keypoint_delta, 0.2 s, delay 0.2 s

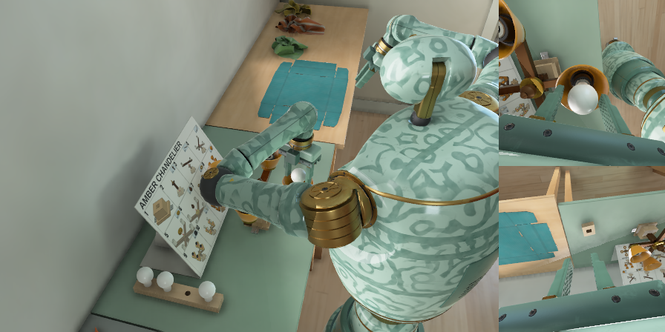R 345 721 1248, -47 88 7, -14 0 -99, 31. L 119 839 919, 0 100 0, 79 0 -61, 58. Base. Camera 1047, -2 66 76, 100 3 0

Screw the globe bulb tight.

R500500500 L501499499514500569486500434 B500500500
